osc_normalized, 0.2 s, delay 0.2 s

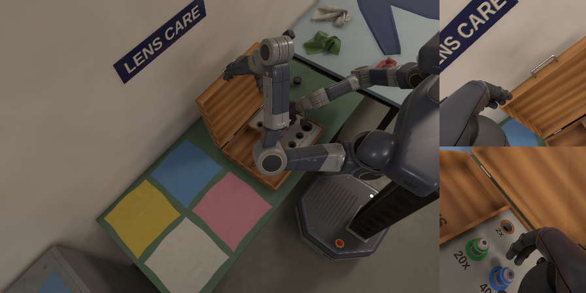R 461 57 69, 3 0 -100, 94 34 3, 44, tips 15 17 124, 24 76 125, 6 76 125, -10 40 66, -21 40 59. L 519 244 486, 0 0 -100, -100 0 0, 96, tips 15 12 123, 21 -106 124, 4 -106 125, -13 -107 122, -28 -104 102. Base. Camera 104 732 1224, 39 -29 -87, -75 -66 -11

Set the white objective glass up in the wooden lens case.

[-0.014, -0.038, 0.144, 0.000, 0.000, 0.000, 0.08, 0.000, 0.000, 0.000, 0.000, 0.000, 0.000, 0.000, 0.000, 0.000, 0.000, 0.000, 0.000, 0.000, 0.000, 0.000, 0.000, 0.000, 0.000, 0.000, 0.000, 0.000, -1.00, 0.000, 0.000, 0.000, 0.000, 0.000, 0.000, 0.000, 0.000, 0.000, 0.000, 0.000, 0.000, 0.000, 0.000, 0.000, 0.000, 0.000, 0.000]
